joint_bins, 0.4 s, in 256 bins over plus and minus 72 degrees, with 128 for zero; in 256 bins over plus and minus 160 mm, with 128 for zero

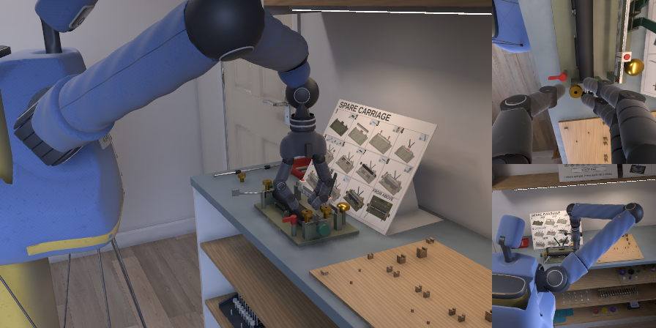R joints 126 46 -120 124 -74 19 161, 630 -254 109, 0 1 -100, 100 6 0, 28, tips 0 -26 176, 15 24 178, -15 24 178. Torso joints 588. Base. Camera 323 -1454 597, 13 94 -30, 99 -15 -5

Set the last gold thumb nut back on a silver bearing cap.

127 114 131 131 135 130 77 46 128 128 128 128 128 128 128 128 128 127 128 128 128
